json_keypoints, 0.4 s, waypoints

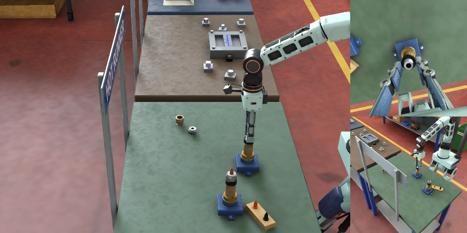R 446 -20 145, -2 0 -100, 1 -100 0, 34. Base. Camera 665 1460 1179, 2 -84 -55, -100 -2 -1
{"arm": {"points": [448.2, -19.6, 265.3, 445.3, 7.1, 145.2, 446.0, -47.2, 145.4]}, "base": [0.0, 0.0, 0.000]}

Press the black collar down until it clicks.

{"arm": {"points": [448.0, -19.4, 263.3, 445.4, 2.8, 143.2, 445.9, -42.8, 143.4]}, "base": [-0.1, 0.0, 0.000]}
